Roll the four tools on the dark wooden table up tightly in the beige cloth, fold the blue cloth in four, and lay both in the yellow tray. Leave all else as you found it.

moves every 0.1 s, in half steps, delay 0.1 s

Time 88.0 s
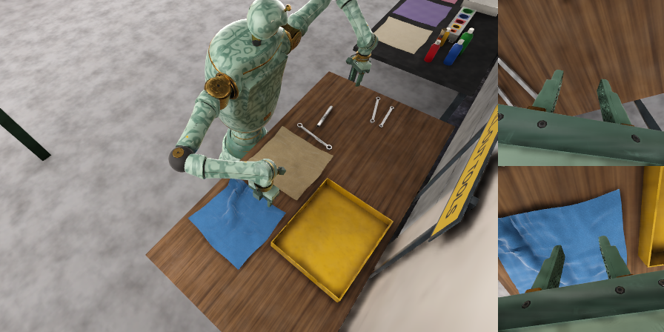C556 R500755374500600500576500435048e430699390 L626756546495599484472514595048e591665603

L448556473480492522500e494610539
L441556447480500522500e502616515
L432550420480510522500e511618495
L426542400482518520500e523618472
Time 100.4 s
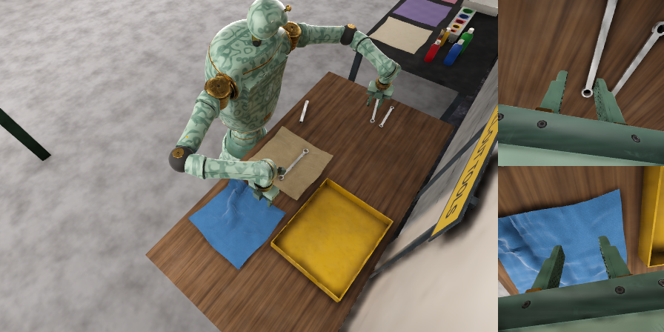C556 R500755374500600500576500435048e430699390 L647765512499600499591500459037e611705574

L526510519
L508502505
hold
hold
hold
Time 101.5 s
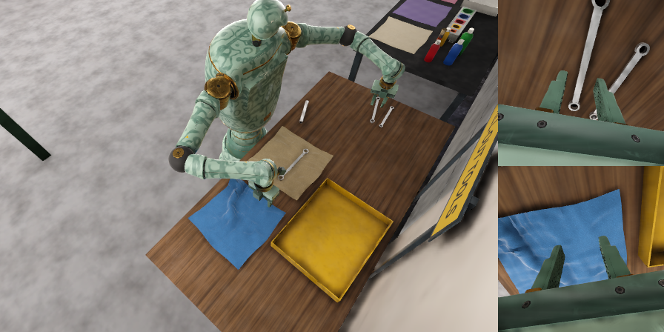C556 R500755374500600500576500435048e430699390 L652767515500600500592500460037e610706574

L504526507
L504540507498498501500
L504546507
L503536505
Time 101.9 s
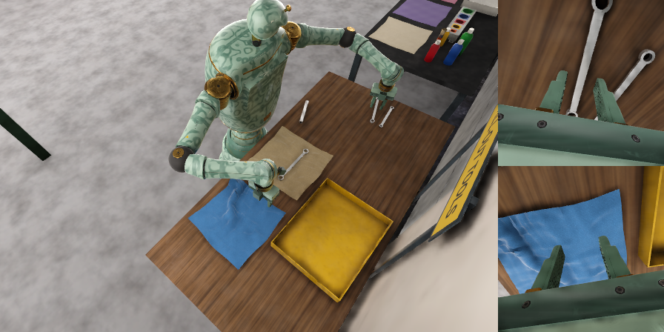C556 R500755374500600500576500435048e430699390 L653773516499600500592500461037e610708574

L502520503
hold
hold
hold
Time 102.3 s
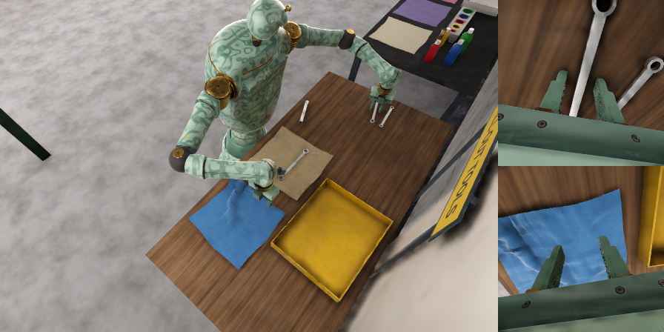C556 R500755374500600500576500435048e430699390 L653778517499600500592500461037e610710573

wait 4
L500500500500500500462
hold
hold
L498498501
hold
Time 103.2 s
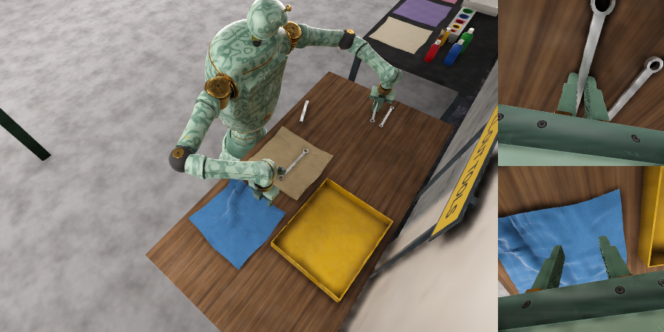C556 R500755374500600500576500435048e430699390 L653778517499600500592500461011e610710573

hold
L497488499
L490472495
L470456478499502498500
L441446459500504500500
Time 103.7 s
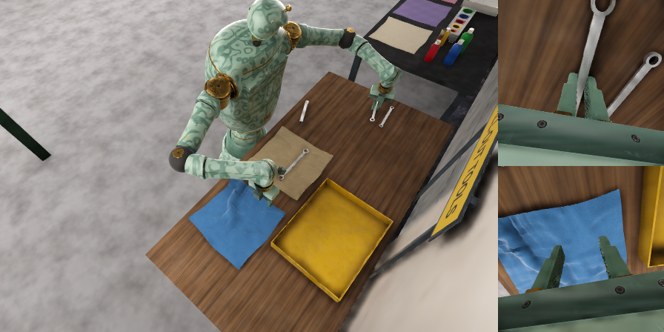C556 R500755374500600500576500435048e430699390 L651774516500600500592500461011e610709574

L419450442502508499500
L406462431500508500500
L401472427501508502500
L398478427501508502500
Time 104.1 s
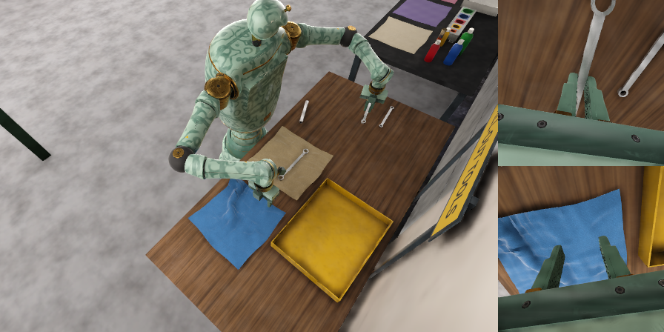C556 R500755374500600500576500435048e430699390 L634765503501600500590499457011e611706573

L396484423501510502500
L396486423498510501500
L396490423498508501500
L398492427498508501500
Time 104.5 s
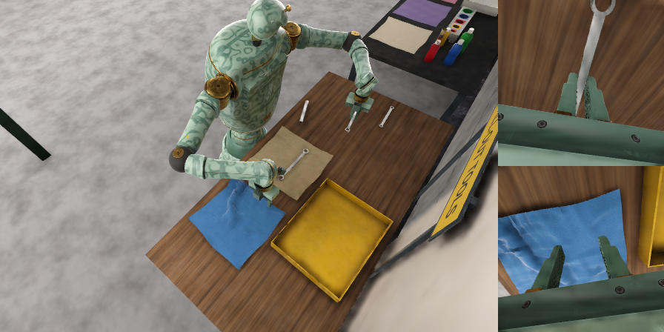C556 R500755374500600500576500435048e430699390 L612762486501600500587499451011e612706561

L398494427501508502500
L397494425501508502500
L396496423498508501500
L397498425498508501500
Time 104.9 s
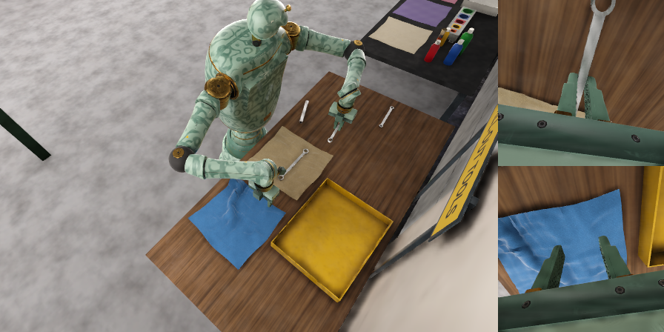C556 R500755374500600500576500435048e430699390 L590761470500600500584500446011e611705542

L397500425498508501500
L397502425498510501500
L397504425498510501500
L397508425500508500500
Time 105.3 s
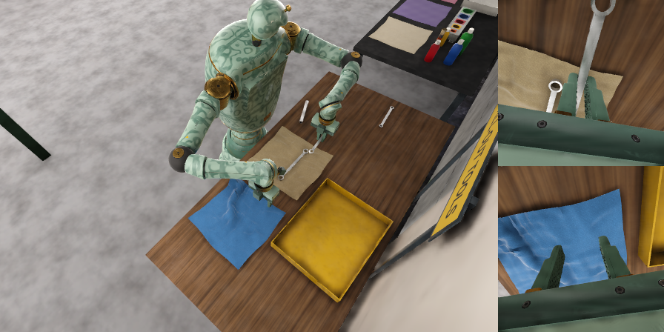C556 R500755374500600500576500435048e430699390 L568762454500600500580500440011e604705520

L400512426500508500500
L401516427498508501500
L411518435498506501500
L434518451497506499500e438522454
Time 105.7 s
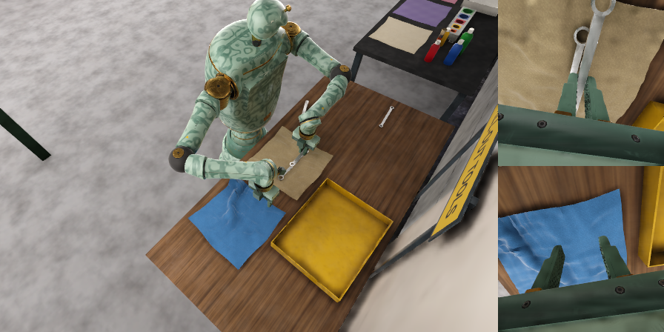C556 R500755374500600500576500435048e430699390 L547765438500600501577501436011e589706500

L460514470
L484506489
hold
hold
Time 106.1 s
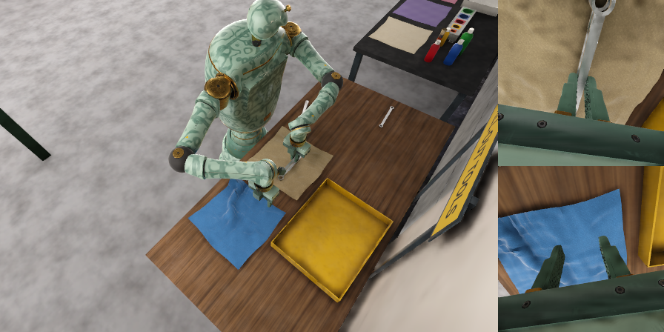C556 R500755374500600500576500435048e430699390 L539767433501600500575499434011e579709493

hold
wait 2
L502500499
hold
hold
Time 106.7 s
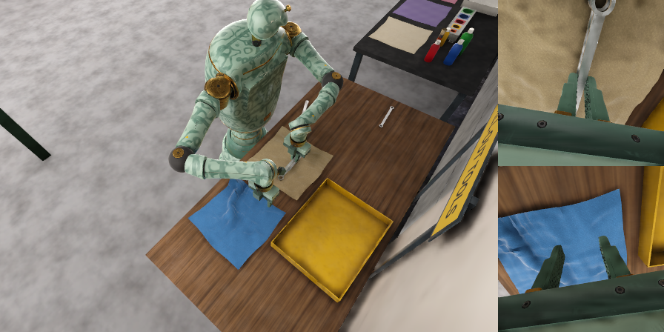C556 R500755374500600500576500435048e430699390 L540768433500600500575499434011e579709493

hold
L499508503
L499518503
L501526502
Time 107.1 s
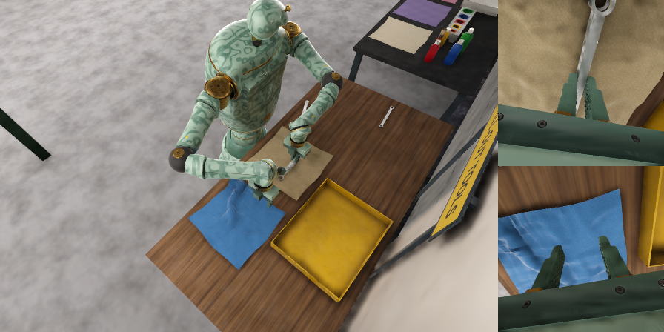C556 R500755374500600500576500435048e430699390 L539769433500600500575500434011e579710493

L500530500
L498524501
L500514500500500500514
hold
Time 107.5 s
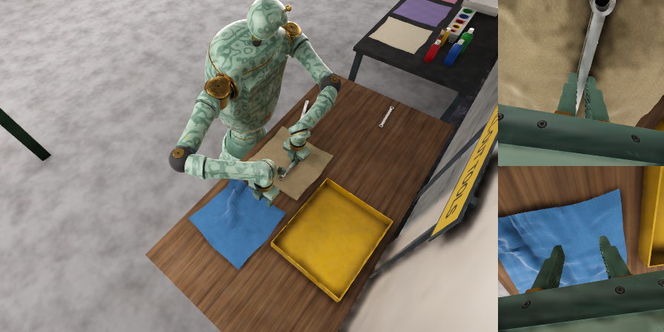C556 R500755374500600500576500435048e430699390 L540775433500600500575500434011e578713494

hold
hold
L501496502
L506480506
L516462511
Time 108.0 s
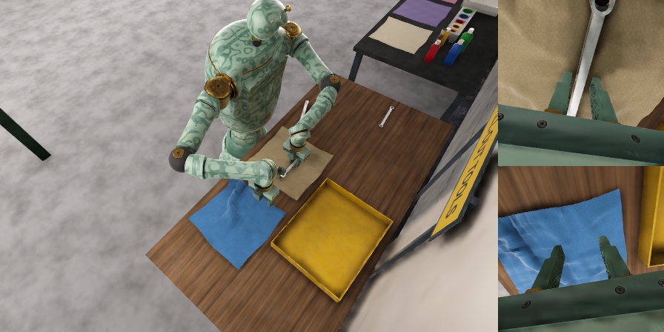C556 R500755374500600500576500435048e430699390 L540775433500600500575500434025e578714494

L545454526
L576452542500498500512
L596460556500496500500
L607470563
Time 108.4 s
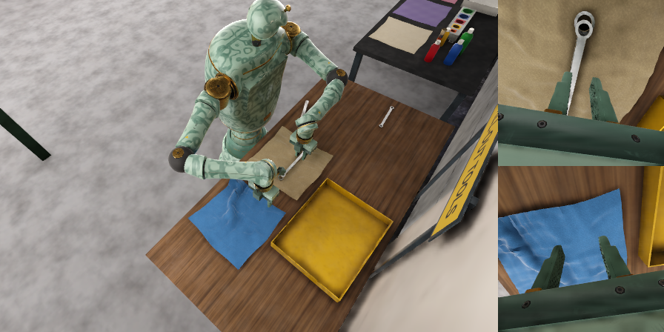C556 R500755374500600500576500435048e430699390 L549766438500600499576499434033e587708499

L611480565501498502500
L610486564500496500500
L612488563e548500588
L613490564502498499500
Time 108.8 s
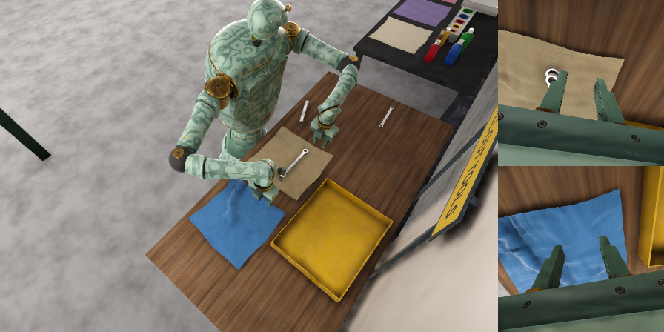C556 R500755374500600500576500435048e430699390 L572761451500600499577499436037e602705517

L613494564502498499500
L611496565502496499500
L613498564
L613498564500498500500
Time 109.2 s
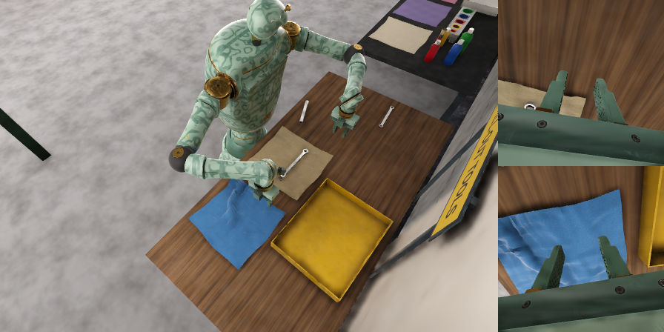C556 R500755374500600500576500435048e430699390 L596760465500600499578500438037e610705536

L610500564500496500500
L610502564
L609504562502498499500
L612506563501496497500
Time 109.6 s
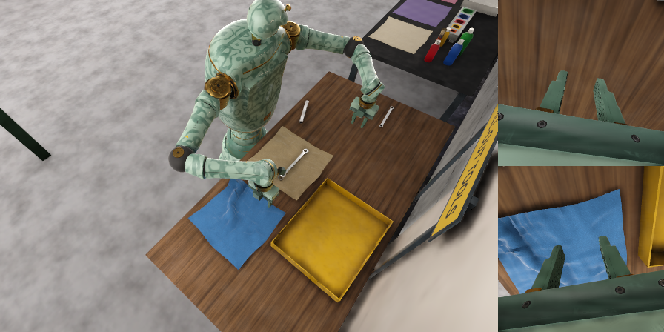C556 R500755374500600500576500435048e430699390 L620760478499600499580500440037e612705550

L609510562499496498500
L609512562
L609516562500496500500
L601522557
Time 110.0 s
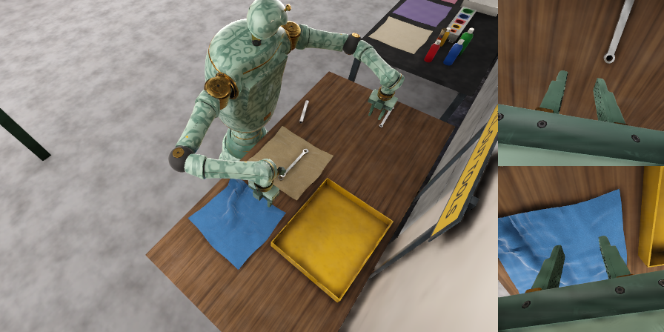C556 R500755374500600500576500435048e430699390 L644762492499600499581500441037e612706557

L583522547501498497500
L559518531
L530510514
hold
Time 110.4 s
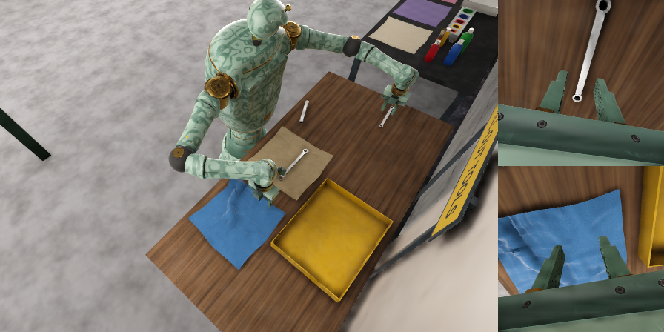C556 R500755374500600500576500435048e430699390 L662766502499600500582501442037e612708554

hold
hold
hold
hold
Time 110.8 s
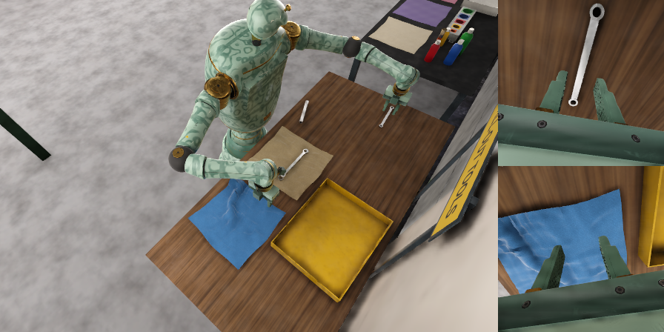C556 R500755374500600500576500435048e430699390 L663767503500600500582500442037e612708554

hold
hold
L497498499
hold
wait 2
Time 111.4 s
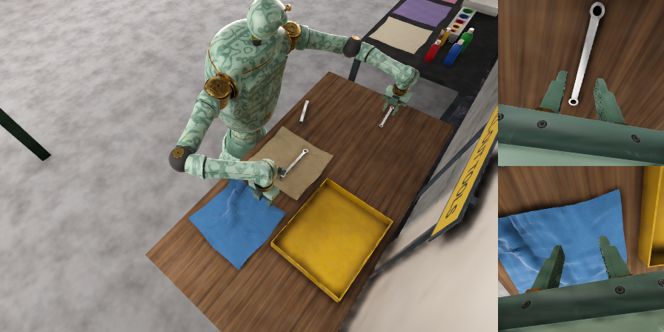C556 R500755374500600500576500435048e430699390 L663766502500600500582500442037e612708554

L502514503
L503528505
L503542505
L502546503
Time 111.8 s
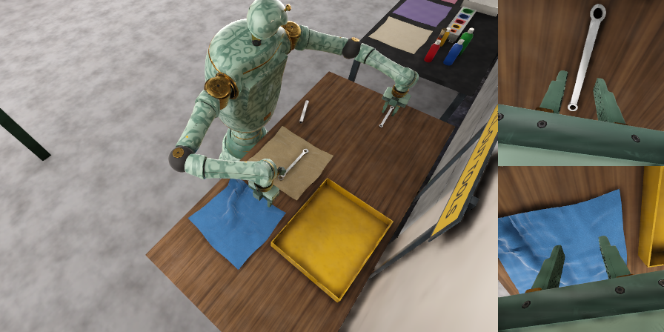C556 R500755374500600500576500435048e430699390 L664771503500600500582500443037e612709553

L501538502
L501520502
L498508501
L498502501
